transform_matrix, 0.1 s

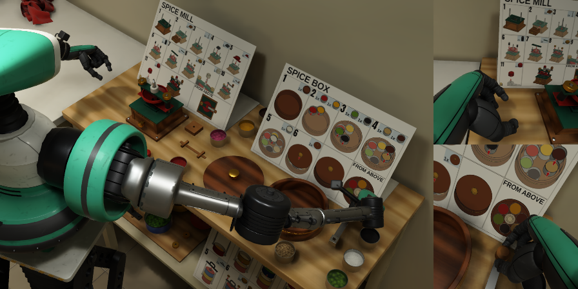R 397 -667 58, 9 30 -95, 96 -26 0, 10, tips 15 30 124, 15 65 125, 6 44 68, -10 40 60, -21 40 54. L 624 213 125, -7 -67 -74, -99 12 -1, 21, tips 15 -22 124, 15 -72 125, 6 -43 74, -10 -40 66, -22 -39 60. Base. Camera -532 -638 1231, 64 25 -72, 36 -93 0
right matrix: 0.249 0.965 0.085 0.397 0.917 -0.263 0.299 -0.667 0.311 0.004 -0.951 0.058; gripper: 0.010; thumb: 0.015 0.030 0.124; index: 0.015 0.065 0.125; middle: 0.006 0.044 0.068; ring: -0.010 0.040 0.060; little: -0.021 0.040 0.054
left matrix: -0.092 -0.993 -0.073 0.624 -0.737 0.117 -0.666 0.213 0.670 -0.007 -0.742 0.125; gripper: 0.021; thumb: 0.015 -0.022 0.124; index: 0.015 -0.072 0.125; middle: 0.006 -0.043 0.074; ring: -0.010 -0.040 0.066; little: -0.022 -0.039 0.060
base: 0.000 0.000 0.000

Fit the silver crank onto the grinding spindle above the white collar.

right matrix: 0.249 0.965 0.085 0.398 0.917 -0.263 0.300 -0.667 0.312 0.003 -0.950 0.070; gripper: 0.000; thumb: 0.016 0.043 0.121; index: 0.017 0.052 0.121; middle: 0.006 0.044 0.065; ring: -0.010 0.041 0.057; little: -0.021 0.040 0.052
left matrix: -0.092 -0.993 -0.073 0.624 -0.737 0.117 -0.666 0.214 0.670 -0.007 -0.742 0.125; gripper: 0.022; middle: 0.006 -0.044 0.073
